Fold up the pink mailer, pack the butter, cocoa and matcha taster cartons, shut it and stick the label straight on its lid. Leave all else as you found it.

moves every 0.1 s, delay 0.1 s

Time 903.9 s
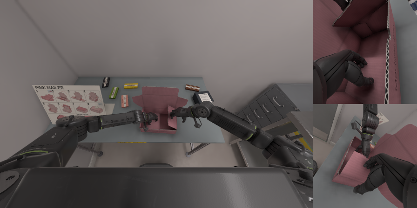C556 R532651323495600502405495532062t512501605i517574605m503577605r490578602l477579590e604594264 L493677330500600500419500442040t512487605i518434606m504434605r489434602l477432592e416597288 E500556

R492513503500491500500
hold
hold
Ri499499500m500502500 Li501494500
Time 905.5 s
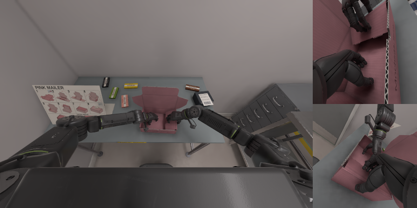C556 R528665324491600502402491518045t512507604i518563605m503566605r490563602l478568593e598600266 L493677330500600500419500442041t512487605i518433605m503434605r489434602l477432592e416597288 E500556

R503516500499500497500i500499500r500499500l499495498
R504515500499500495500t500510500i500499500m500498500r500499500l500493498 Li500499501
R503513500499500494500i500497500m500497500r500498500 Lt501499500
R503511500499500494500t500508499i500495499m500497500l500497500 Lm500498501
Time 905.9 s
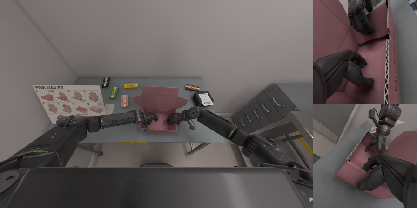C556 R529670324495600501402495518037t512513605i518561605m504564605r490562602l477562592e596601267 L493677330500600500419500442041t512487605i517433605m503434605r489434602l477432592e416597288 E500556

R503508500499500494500t501509499i500494499m500496500r500497499l500497500 Lt501500500
R503506500499500495500t501510499i500494499m500496500r500497499l500497500 Li501499500
R503505499499500495500t501510499i500494500m500496500r500497499l500497500
R503505499t501511498i500493499m500496499r500500501l500497500
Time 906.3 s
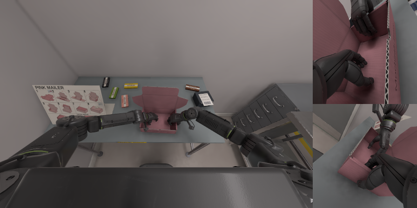C556 R531672324500600500402500518027t513518604i518556604m504560605r490559601l477559592e595601268 L493677330500600500419500442040t513487605i518433605m503434605r489434602l477432592e416597288 E500556

R503503499500500499500t501512498i500493499m500496500r500500501l500497500 Lt499500500
R504501499501500503500t501513497i500490498m500496499r500499500l500497500 Li500500501
R505501499501500505500t501514496i499489497m500496499r500496499 Li500501500
R505501499501500506500t501515496i499488497m500495499l500499500
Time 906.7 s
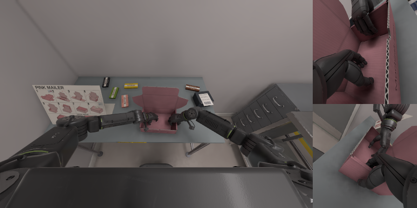C556 R532673324500600500402500518023t513521604i518555605m504558605r490559602l477556592e596601268 L494677330500600500419500442041t513487604i518433606m503434605r489434602l477432592e417597288 E500556

R505501499501500506500t501516496i499487496m500494499l500499500
R505501500501501506500t501517496i500486496r500496499l500498500
R505500500502501506500
R505500500502501506500t502518494i499485494m500493497l501497499
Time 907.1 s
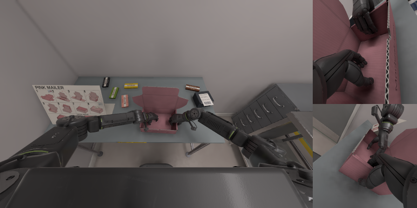C556 R532673324493600501402493518021t512523604i518555605m504557605r489558602l477556592e596602266 L494677330500600500419500442041t512487604i518433605m503434605r489434602l477432592e417597288 E500556

R505500500501500506500 Li500502500
R504500500501500506500t502521493i499482494m500490497r501495499
hold
R502499500t502521492i500483494r500495499
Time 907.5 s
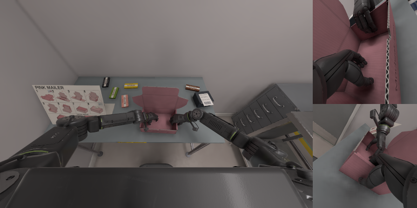C556 R533673323486599502403485517014t513526603i517551605m503554605r490555601l477556591e596602263 L494677330500600500419500442041t512487605i518434605m503434605r489434602l477432592e416597288 E500556

Rt502522491i500483493m500492497 Li500502500
R500498500t502523491i500483493r500496499l500497500
hold
Rt502522490i498486494m501495498r500499500 Lt501499500m500497501
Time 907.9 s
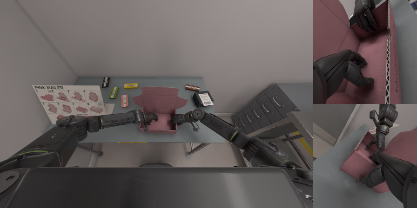C556 R533673323485599503403485518005t513530602i520546603m503549603r490552601l477553591e596602263 L493677330500600500419500442040t512488605i518435605m503435605r489434602l477432592e416597288 E500556

Rt502524489i497485493m501494498r500499500l500498500
Rt502526488i496484493
Rt502527487i498483492m500493498r500498500
Ri501485494l501498500 Li500502501m500496501
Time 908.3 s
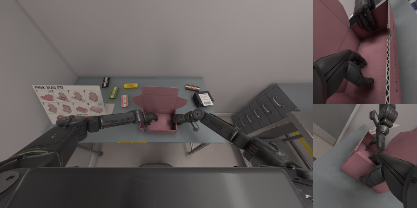C556 R533672323485599503403485517004t512530603i516546604m504548604r490551601l477553592e597602263 L493677330500600500419500442040t512488605i518434605m503435605r489434602l477432592e416597288 E500556

R499500500499500499500t502519492i500490496m500495498r500499500e500497505
R499501500497500497500t501514495i498493497m500497499
R499504500494500495500t500511497i495495498m500498499 Li500501500
R499507501491500493500t500508498i498496498m500499499r500501500
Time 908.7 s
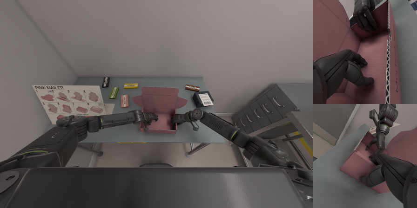C556 R533673324487599501402487518005t512529603i519546605m504548604r490550601l477552592e597602264 L493677330500600500419500442040t513487605i517435606m503433605r489434602l477432592e416597288 E500556

R499509502490499491500t500506499i499497499r500501501 Li500501500
R499511502489499490500t500505499i500498499m499500500 Lm500499501
R499511501491500492500t501504499i500497499
R500511500t501504499i500496499l499500500 Lt499500500m501500501
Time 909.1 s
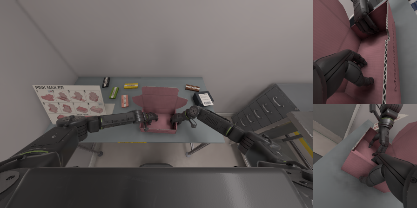C556 R533675324496599489402498518006t512529604i518546605m503548604r490552602l478551592e594601270 L494677331500600500419500442041t513487605i517435606m503433605r489434602l477432592e416597288 E500556

R500510499t501503499m501500500r500499500
R501511499i499497499
R501511499i500499499
Rt501505499 Lm501501500
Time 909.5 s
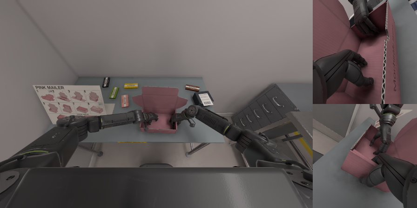C556 R533676325499599488402501518007t512527604i517545605m504549604r490551602l476551592e592602272 L494677331500600500419500442041t512487604i517434606m503433606r489434602l477432592e417597289 E500556

Ri500499500
Rl501500500 Li500501499m500502500
Lt501500500m500502500
hold
Rt500503499i500499499
R502507498496500500500t500501500i500499500l500501500 Lm500503500
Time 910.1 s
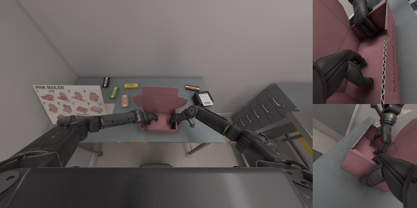C556 R533676325499599490402501518007t513527604i518546605m504549604r490551602l476551592e592602272 L494677331500600500419500442040t512487604i517435605m504433605r489434602l477432592e417597289 E500556

R502506498t500499500i500501500m500501500r500501500 Li500499500
R502505498t500498500i500502500m500502500r500502500l500502500
R501504498t500498500i500503500m500503500r500503500l500503500 Lt502500500i500499501
R501502498t500497500i500503500m500503500r500503500l501503500 Lm500504501
R501497498498500500500t500493500i500510500m500507500r500507500l501508500
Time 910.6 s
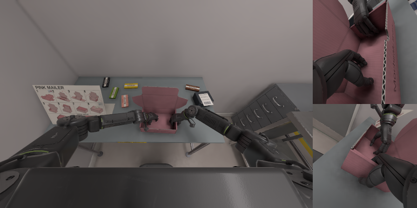C556 R533676324499599489402501518013t512525604i518549605m504551604r490553602l475554592e592602271 L494677331500600500419500442040t513487604i517436605m503434605r489434602l477432592e417597289 E500556

R501489498502500500500t500488500i500515500m500513501r500512500l500511500
R501479498506500499500t500484500i500519500m500517501r500511500l499516500 Lt499500500i501497500
R500466499509500499500t500482501i500519501m500518501r500514501l500517499
R499456501509500499500t500483500i500518500m500517500r500515500l501516497
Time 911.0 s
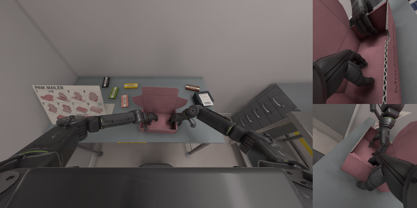C556 R533670324500600494402501518049t512508605i518569605m504569605r490567602l475572592e596599269 L493677330500600500419500442039t513487604i518436605m504435605r489434602l477432592e416597288 E500556

R498451504507500500500t500490500i500511500r500514500l502510497 Li500497500
R500453506504503502500
R506463502502512506500 Lt499500500i500498501m500502500
R513474496502521510500 Li500498501
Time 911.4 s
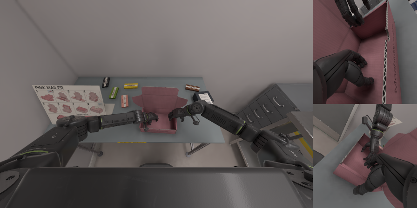C556 R533655326498600501402498522070t512498605i518580605m504580605r490581603l477581589e603594267 L494677330500600500419500442040t513487604i518434605m504435605r489434602l477432592e416597288 E500556

R518481491504527512500 Lm500501500
R519483490506530513500
R520485490507531513500 Li499499500m500499500
R519486492508531513500 Li499500500
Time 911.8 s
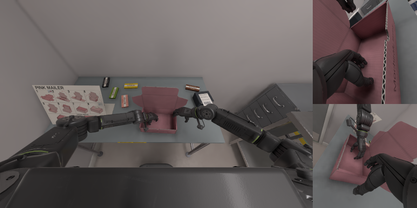C556 R538649324488599508413486548070t512498605i518580605m504580605r490581603l477581589e610590258 L493677330500600500419500442040t512487604i518433606m504436605r489434602l477432592e416597288 E500556

R519488494509530513500 Lm500498500
R519489497510529512500 Lt501500500
R520492500512529511500 Li500501500
R522495504513530510500
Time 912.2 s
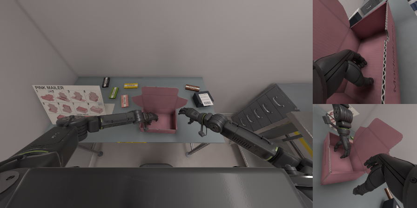C556 R545644323478594526441466573070t512498605i518580605m504580605r490581603l477581589e613592239 L493677330500600500419500442041t512487604i517433605m504435605r489434602l477432592e416597288 E500556

R525498507515530508500
R527501510515531507500
R528503511516531505500 Li500502501m499498501
R525505515514528504500
